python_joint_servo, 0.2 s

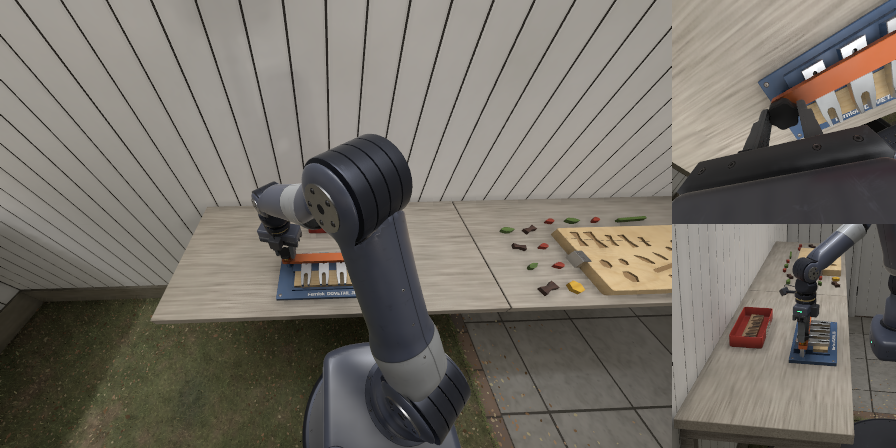R joints -39 37 85 0 59 52, 423 293 90, 0 0 -100, -23 -97 0, 38. Torso joints 499. Base. Camera 19 152 673, 66 -3 -75, -4 -100 0
arm.servo_j([-0.678, 0.642, 1.476, 0.001, 1.023, 0.909])
arm.gripper.move(0.038)
torso.move(0.499)
base.move(0.000, 0.000, 0.000)

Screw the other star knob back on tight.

arm.servo_j([-0.676, 0.642, 1.475, 0.001, 1.025, 1.439])
arm.gripper.move(0.028)
